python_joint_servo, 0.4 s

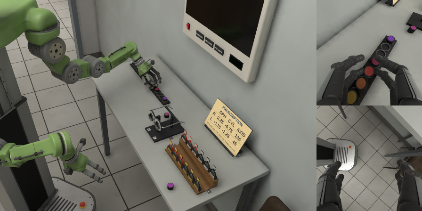R joints -15 -39 72 85 142 143 139, 384 -41 105, 4 31 -95, 99 12 9, 126, tips 18 -74 147, 18 74 147, -18 74 147, -18 -74 147. L joints 80 24 34 32 75 -103 36, 344 716 45, 68 -4 -73, -6 -100 0, 22, tips 18 19 147, 18 -19 147, -18 -19 147, -18 19 147. Torso joints 695. Base. Camera 945 -613 1100, -31 70 -64, 91 42 3
right.servo_j([-0.259, -0.684, 1.265, 1.488, 2.481, 2.488, 2.423])
right.gripper.move(0.126)
right.move_thumb(0.018, -0.074, 0.147)
right.move_index(0.018, 0.074, 0.147)
right.move_middle(-0.018, 0.074, 0.147)
right.move_ring(-0.018, -0.074, 0.147)
left.servo_j([1.399, 0.419, 0.590, 0.554, 1.311, -1.793, 0.635])
left.gripper.move(0.022)
left.move_thumb(0.018, 0.019, 0.147)
left.move_index(0.018, -0.019, 0.147)
left.move_middle(-0.018, -0.019, 0.147)
left.move_ring(-0.018, 0.019, 0.147)
torso.move(0.695)
base.move(0.000, 0.000, 0.000)

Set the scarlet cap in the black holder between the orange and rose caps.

left.servo_j([1.398, 0.430, 0.567, 0.546, 1.302, -1.772, 0.612])
left.gripper.move(0.036)
left.move_thumb(0.018, 0.026, 0.146)
left.move_index(0.018, -0.026, 0.147)
left.move_middle(-0.018, -0.023, 0.145)
left.move_ring(-0.018, 0.023, 0.146)
